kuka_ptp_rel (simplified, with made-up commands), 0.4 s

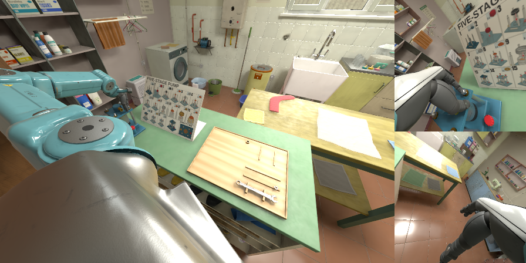R joints 94 102 -82 129 -110 70 -135, 370 -450 1143, 0 0 -100, 97 -24 0, 96, tips 15 -12 123, 21 106 124, 4 106 125. L joints 82 121 -100 83 72 -41 46, 150 797 1036, -1 0 -100, -36 -93 0, 12, tips 15 -29 124, 14 -70 127, 6 -43 74. Torso joints 399. Base. Head 53 45. Camera 89 65 1458, 43 57 -70, 80 -60 0

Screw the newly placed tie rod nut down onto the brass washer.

R: PTP_REL {A1 0.07, A2 0.27, A3 0.08, A4 0.32, A5 0.05, A6 0.05, A7 0.03}
L: PTP_REL {A1 0.66, A2 -4.30, A3 -0.39, A4 -8.78, A5 5.62, A6 1.03, A7 -6.76}
L: GRIP(9.1)
L: SET_index({index_x 0.5, index_y 1.0, index_z -0.8})
